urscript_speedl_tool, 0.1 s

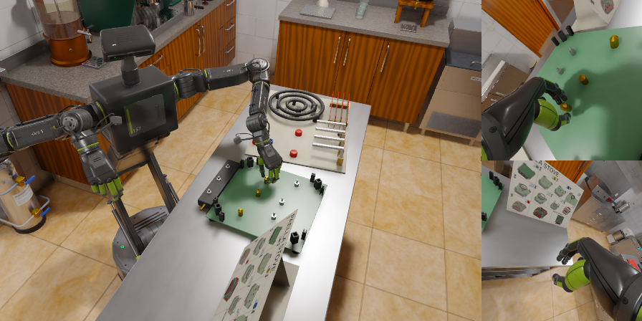R -352 782 754, 0 100 0, 63 0 -78, 28, tips 16 25 124, 24 69 125, 7 69 125, -10 41 66, -22 39 60. L 131 997 1054, 0 100 1, -59 -1 81, 25, tips 15 -27 124, 24 -67 125, 7 -67 125, -10 -40 66, -21 -39 59. Base. Camera 1948, 2 65 76, 100 -3 0

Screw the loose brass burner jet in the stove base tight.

speedl(in_tool([0.004, 0.000, -0.001, 0.00, 0.00, 0.00]), a=5) # right
rq_move(181) # right
set_thumb([0.000, 0.000, 0.000]) # right
set_index([0.000, 0.000, 0.000]) # right
set_middle([0.000, 0.000, 0.000]) # right
set_ring([0.000, 0.000, 0.000]) # right
set_little([0.000, 0.000, 0.000]) # right
speedl(in_tool([-0.003, -0.004, -0.001, 0.00, 0.02, -1.98]), a=5) # left
rq_move(189) # left
set_thumb([0.000, 0.000, 0.000]) # left
set_index([0.000, 0.000, 0.000]) # left
set_middle([0.000, 0.000, 0.000]) # left
set_ring([0.000, 0.000, 0.000]) # left
set_little([0.000, 0.000, 0.000]) # left
set_base([0.000, 0.000, 0.00])
